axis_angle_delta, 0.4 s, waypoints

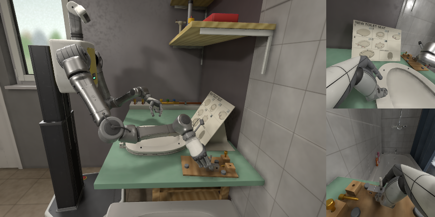R 682 -530 814, 55 -15 -82, -26 -97 0, 4, tips 16 36 133, 17 66 135, 7 48 71, -11 45 63. L 518 -28 894, -11 -70 -71, -99 15 0, 16, tips 15 -28 135, 16 -73 136, 7 -47 80, -11 -43 72. Base. Camera 329 -1107 1281, 20 93 -30, 98 -21 2

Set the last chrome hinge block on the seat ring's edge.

right position: -1.2 0.9 2.3; rotation: -1.00 -0.07 0.05 0.3; gripper: 0.0; thumb: 0.5 3.8 -1.9; index: 0.8 -3.7 -2.1; middle: 0.0 0.0 -0.3; ring: 0.0 0.2 -0.3
left gripper: 1.5; thumb: 0.0 0.0 0.0; index: 0.0 0.0 0.0; middle: 0.0 0.0 0.0; ring: 0.0 -0.1 -0.1
base: 0.0 0.0 0.0
